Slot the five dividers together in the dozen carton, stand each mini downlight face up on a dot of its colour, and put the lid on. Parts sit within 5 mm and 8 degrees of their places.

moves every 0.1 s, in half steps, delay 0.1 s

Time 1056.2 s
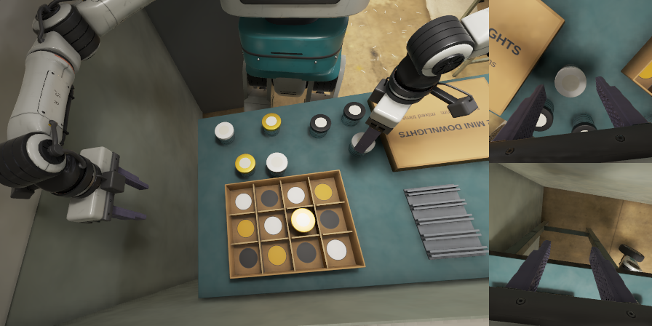C566 R416625279500600500491500600063e398566352 L557634318500600500436500423080e629550331

L532406473e521482536
L530412475e514486528
L526426480e506488518
L518446486
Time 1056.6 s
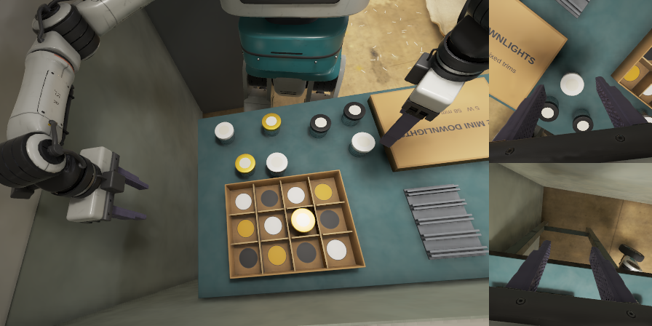C566 R416625279500600500491500600063e398566352 L563615313499600500436499423080e634547339

L512464490
L508482494
hold
L500500500
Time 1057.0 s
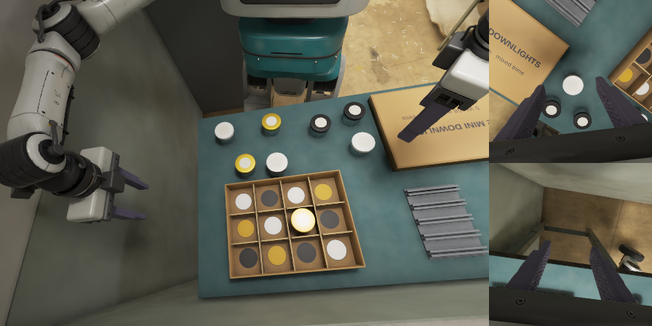C566 R416625279500600500491500600063e398566352 L566606310500600500436500423080e635546341

hold
L498502502
L494516506
L486532510
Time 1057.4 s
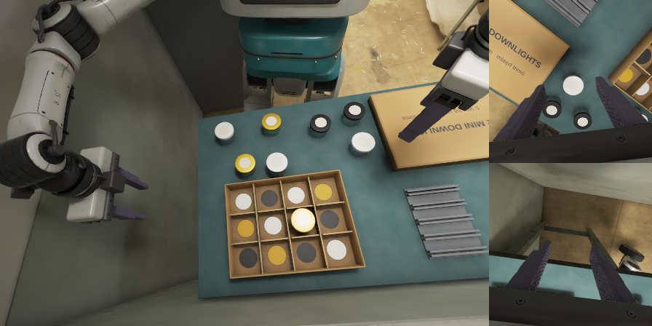C566 R416625279500600500491500600063e398566352 L566606310500600500436500423080e635546341

L478552516
L470570525
L466584529e482504472
L466592529e473504464
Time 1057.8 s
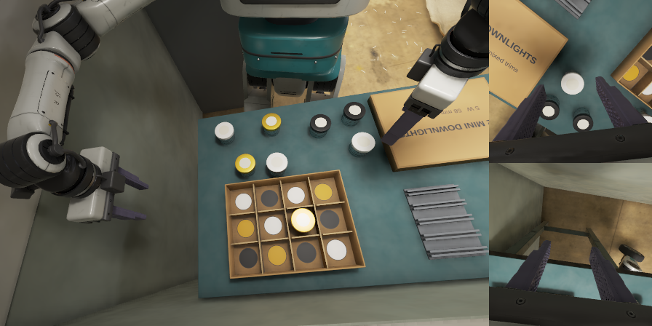C566 R416625279500600500491500600063e398566351 L562617314500600500436500423080e633547337

L470586525e473508462
L478574518
L488556510
L494538504
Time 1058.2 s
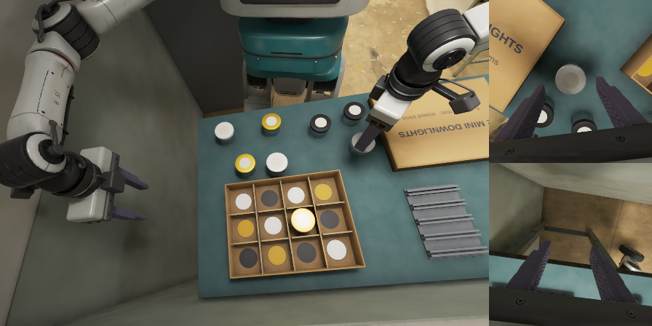C566 R416625279500600500491500600063e398566351 L556635319501600500436500423080e627548329

L498520502
hold
hold
hold
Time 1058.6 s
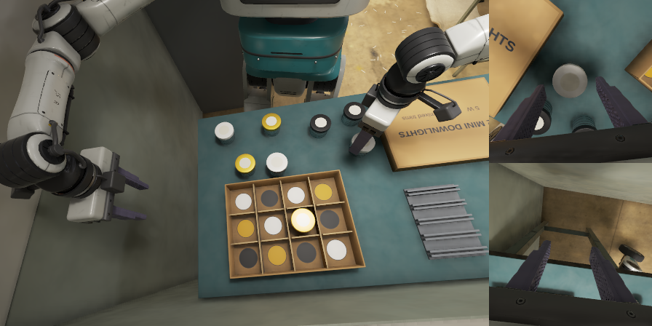C566 R416625279500600500491500600063e398566351 L555641320500600500436500423080e626550327

L506484494
L512466490
L518446486
L524430482
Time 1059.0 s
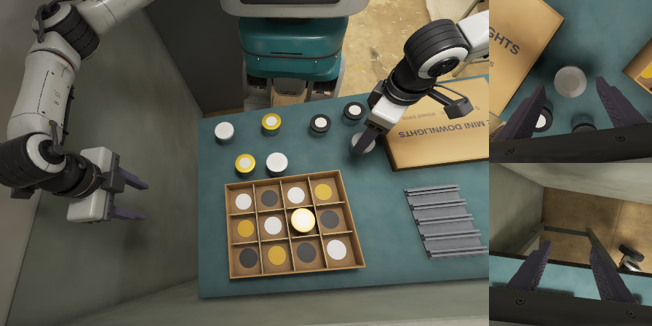C566 R416625279500600500491500600063e398566352 L557636319500600500436500423080e628550329

L528414476
L532406473
L530412475
L524424480
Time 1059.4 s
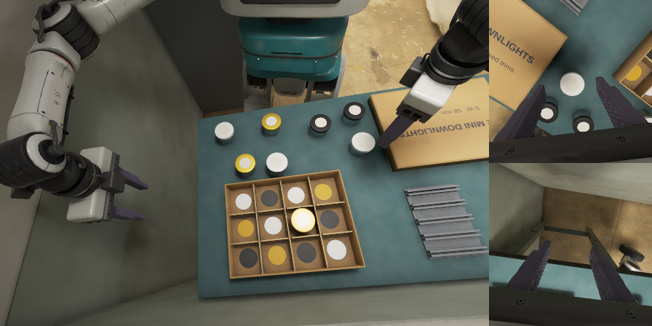C566 R416625279500600500491500600063e398566352 L563617313499600500436499423080e634548337

L518444484
L512464488
L508484494
L502494498
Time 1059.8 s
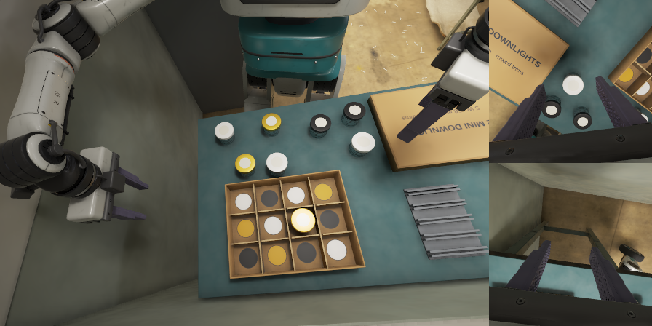C566 R416625279500600500491500600063e398566352 L566606310500600500436500423080e635547340

hold
hold
L494516504
L486534510
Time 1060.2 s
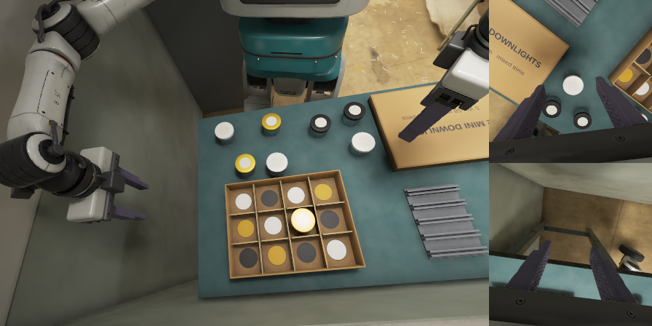C566 R416625279500600500491500600063e398566352 L566606310500600500436500423080e635547340

L478554518e492502488
L470570527e488500482
L466584529e482504472
L466592529e475508464
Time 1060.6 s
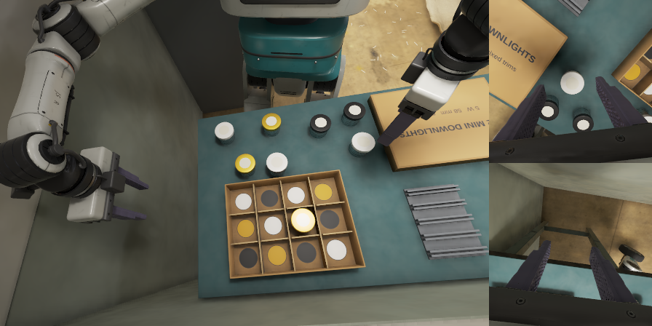C566 R416625279500600500491500600063e398566351 L561619315500600500436500423080e633547337

L470586525
L478574518
L488556510
L494540506
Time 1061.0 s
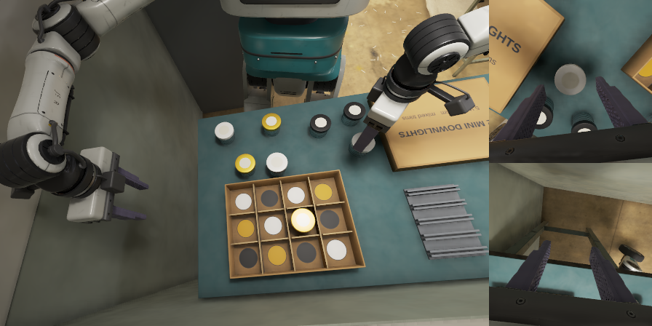C566 R416625279500600500491500600063e398566351 L555637320501600500436500423080e627549329

L498520502
hold
hold
L504484494
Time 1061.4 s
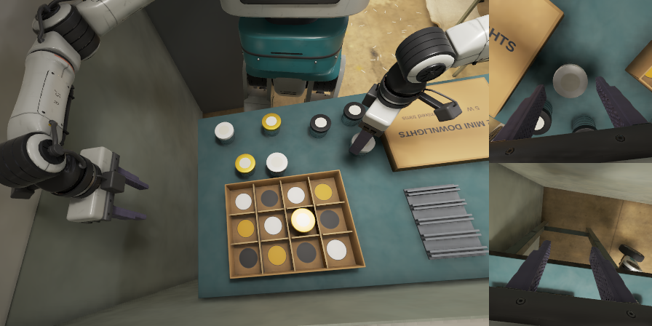C566 R416625279500600500491500600063e398566351 L555641320500600500436500423080e626552327

L510466490
L518446486
L524430482e525484536
L530414475e525480540
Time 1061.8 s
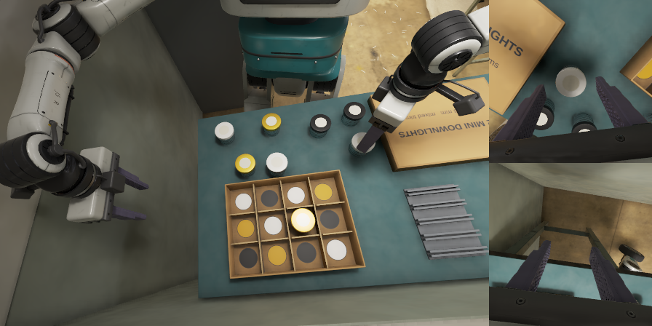C566 R416625279500600500491500600063e398566352 L558632318500600500436500423080e630550331

L532406473
L530412475
L526426480
L518446484
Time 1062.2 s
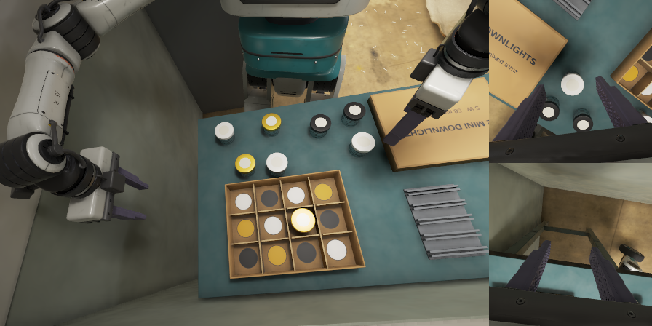C566 R416625279500600500491500600063e398566352 L564613312499600500436499423080e634548339

L512464490
L506482494
hold
L500500500
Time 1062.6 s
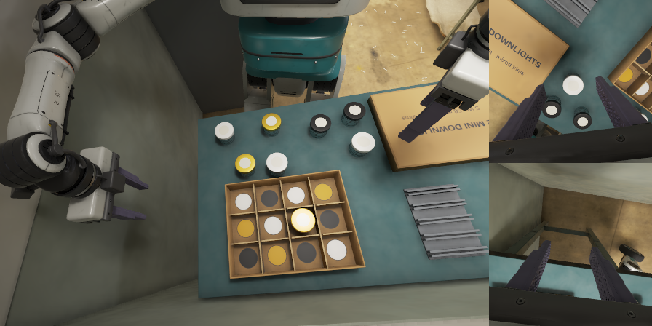C566 R416625279500600500491500600063e398566352 L566606310500600500436500423080e635547340

hold
L500502502
L494516504
L486532510
L478552518
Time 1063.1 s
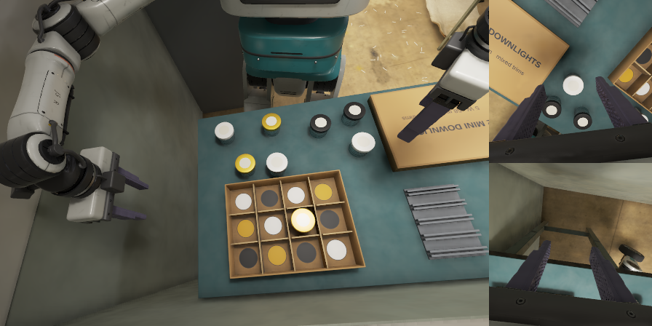C566 R416625279500600500491500600063e398566352 L566607311500600500436500423080e635547340

L470570525e486500480
L466584529e480502472
L464592529e477508464
L470586525e475512464
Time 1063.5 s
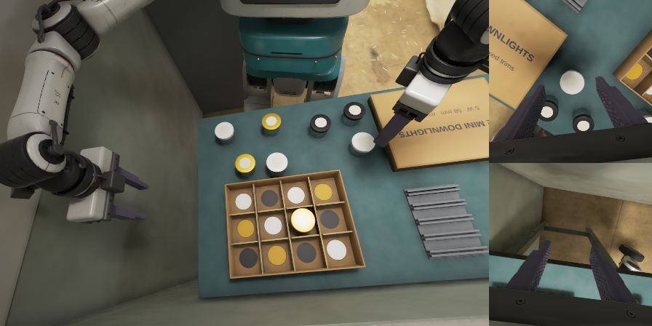C566 R416625279500600500491500600063e398566351 L560622316501600500436500423080e632547335

L478574518e477514468
L488556510e486514478
L496538504
L498520502
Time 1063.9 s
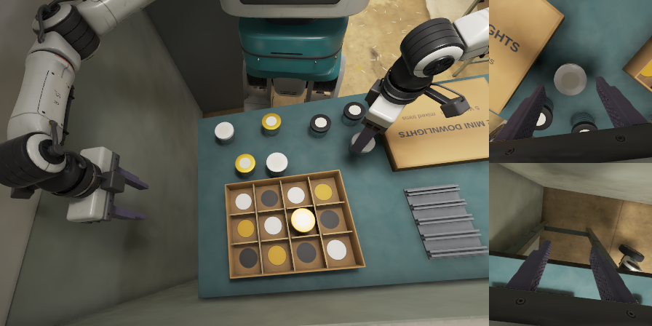C566 R416625279500600500491500600063e398566351 L555638320500600500436500423080e627550328

hold
hold
hold
hold
L506484494
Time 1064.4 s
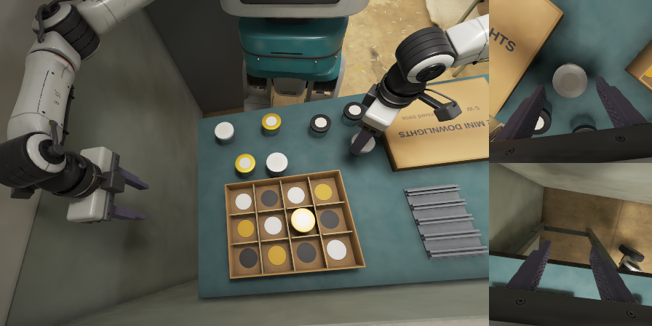C566 R416625279500600500491500600063e398566352 L555641320500600500436500423080e626551327

L512466490
L518448486
L524430482
L528414476
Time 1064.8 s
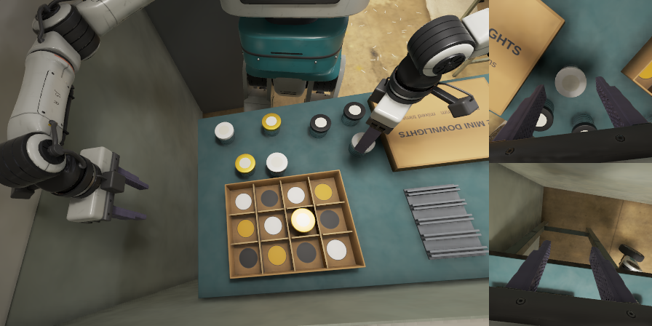C566 R416625279500600500491500600063e398566352 L557634318500600500436500423080e629550331

L532406473e521484536
L530412475e512482528
L526424480
L520444484
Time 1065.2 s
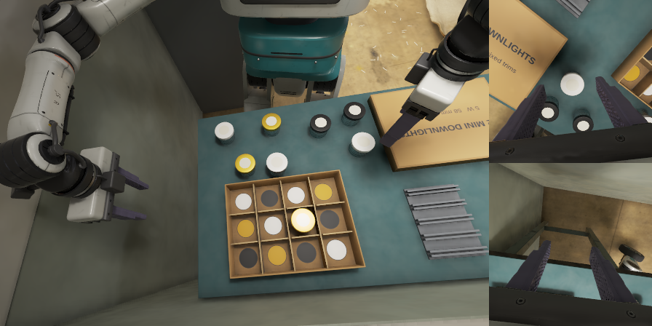C566 R416625279500600500491500600063e398566352 L563615313499600500436499423080e634547339

L512464488
L506482494
hold
hold
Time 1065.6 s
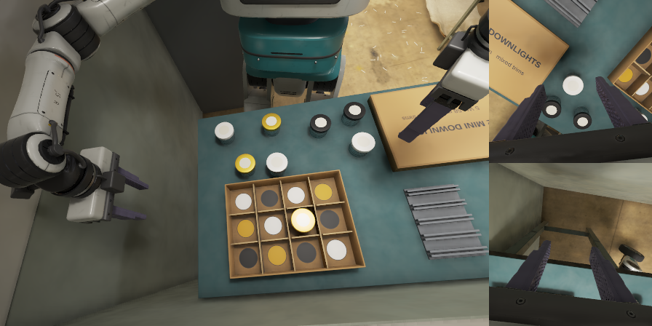C566 R416625279500600500491500600063e398566352 L566606310500600500436500423080e635546340

hold
L492516506
L486534512
L478554518
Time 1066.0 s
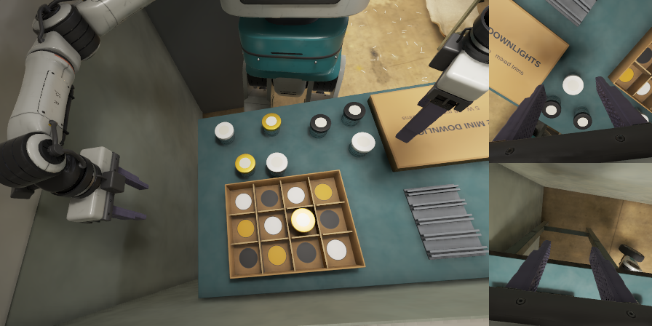C566 R416625279500600500491500600063e398566351 L565608311500600500436500423080e635546340

L470570525
L466586529e477502470
L464592529e473502464
L470586525e475508464
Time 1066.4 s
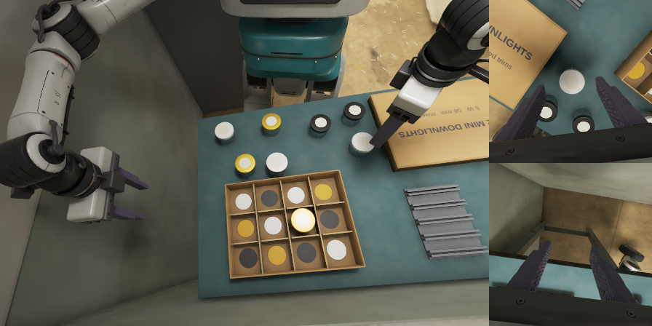C566 R416625279500600500491500600063e398566351 L559625316501600500436501423080e632547335

L480574518
L488556510
L494538504
L498520502
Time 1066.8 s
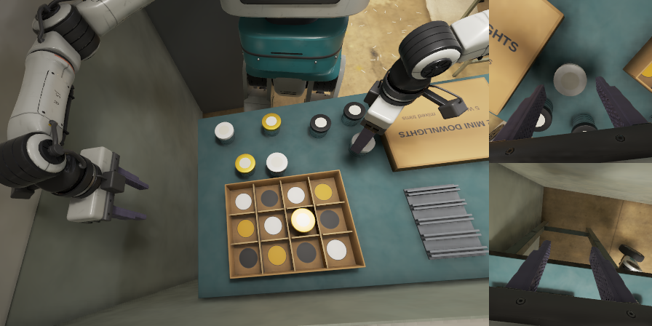C566 R416625279500600500491500600063e398566351 L555639320500600500436500423080e626550328

hold
hold
hold
hold
L506484496
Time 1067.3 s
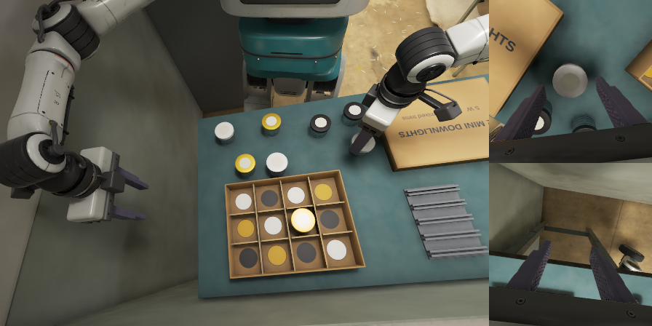C566 R416625279500600500491500600063e398566352 L555641320500600500436500423080e626551327

L512466490
L518448484
L524430480
L528414476
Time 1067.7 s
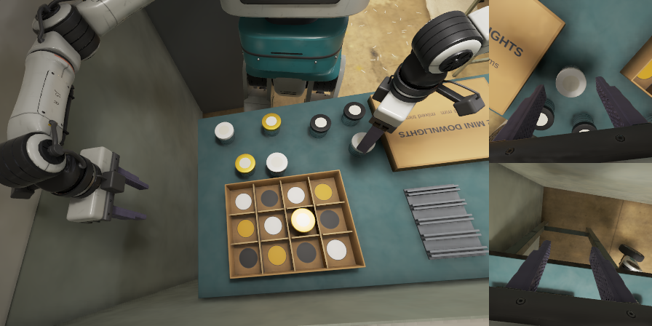C566 R416625279500600500491500600063e398566352 L558632317500600500436500423080e629550331

L532406473e519482536
L530412475
L526424480
L518444486
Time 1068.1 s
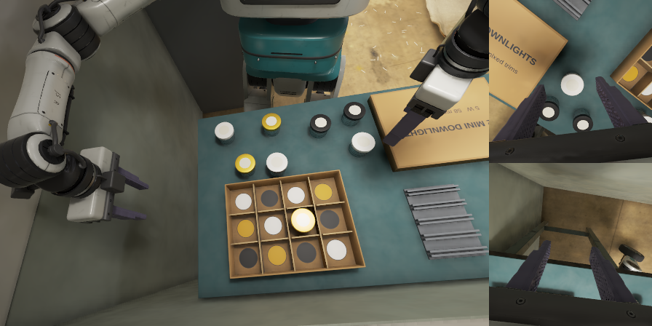C566 R416625279500600500491500600063e398566352 L564613312499600500436499423080e634547339

L512464490
L506482494
hold
hold
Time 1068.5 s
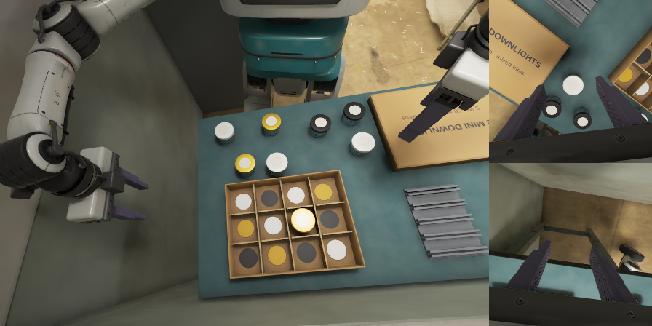C566 R416625279500600500491500600063e398566351 L566606310500600500436500423080e635546341

hold
L494516506
L486534512
L478554518
L470570525e488500480
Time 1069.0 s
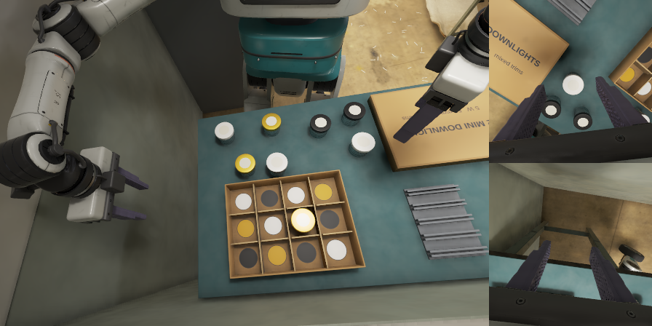C566 R416625279500600500491500600063e398566351 L565609311500600500436500423080e634546340

L466584527e477500470
L464592529e473506462
L470586525e473512462
L480574518e475514468
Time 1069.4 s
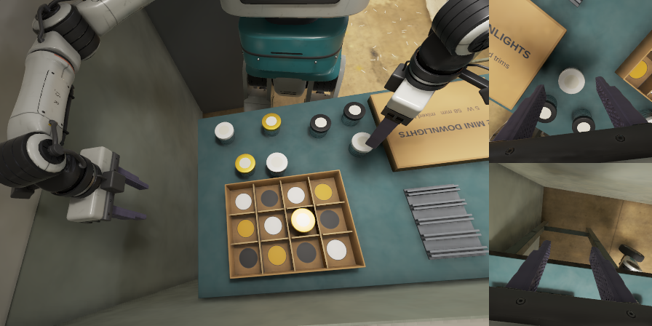C566 R416625279500600500491500600063e398566351 L558627317501600500436501423080e630547333

L488556510
L494538504
L498520500
L500506500
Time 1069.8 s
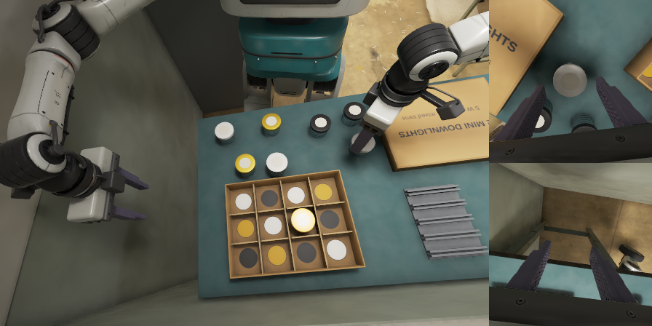C566 R416625279500600500491500600063e398566351 L555640320500600500436500423080e626550327

hold
hold
L506484496
L512466490
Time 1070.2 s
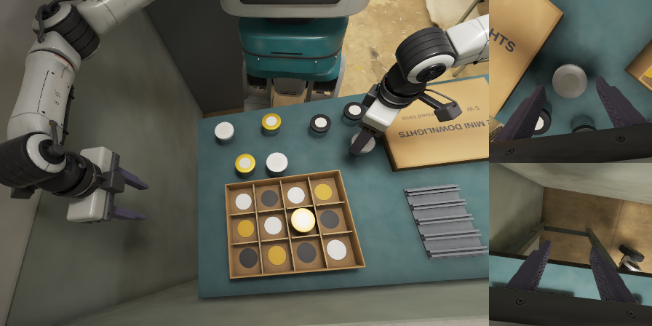C566 R416625279500600500491500600063e398566352 L555640320500600500436500423080e626550327

L518446484
L524430482
L528414478
L530406473e519482534
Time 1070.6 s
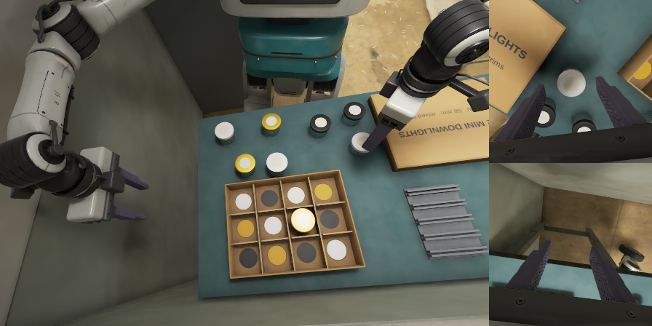C566 R416625279500600500491500600063e398566352 L559627316500600500436500423080e631549333

L530412475
L526426480
L520446484
L512464488
